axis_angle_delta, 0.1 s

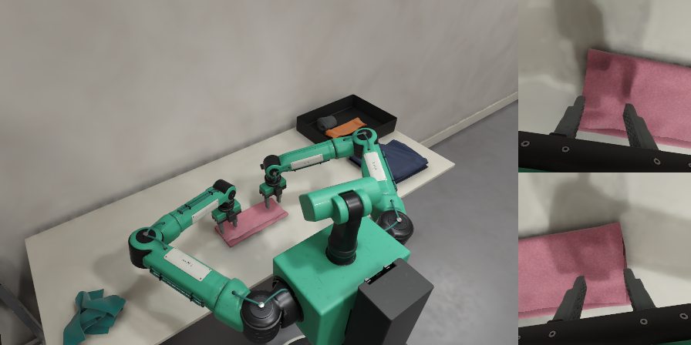R 584 -149 900, -1 0 -100, 4 -100 0, 50. L 576 82 899, 0 0 -100, 4 -100 0, 52. Base. Camera -335 492 2039, 64 -40 -65, -55 -83 -3

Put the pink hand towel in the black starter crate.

right position: -0.1 0.1 -1.0; rotation: -0.07 0.94 -0.33 0.1
left position: 0.0 0.0 -0.9
base: 0.0 0.0 0.0
